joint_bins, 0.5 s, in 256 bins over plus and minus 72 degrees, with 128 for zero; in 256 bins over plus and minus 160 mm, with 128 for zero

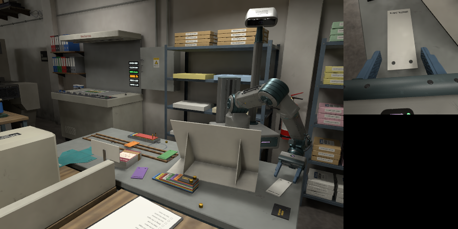R joints 3 69 48 129 -107 96 -6, 444 98 27, 52 -60 -61, -76 -66 0, 72. Torso joints 613. Base. Camera 1346 -495 539, -97 7 -23, 7 100 1

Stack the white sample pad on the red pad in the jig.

128 129 126 127 126 127 128 166 128 128 128 128
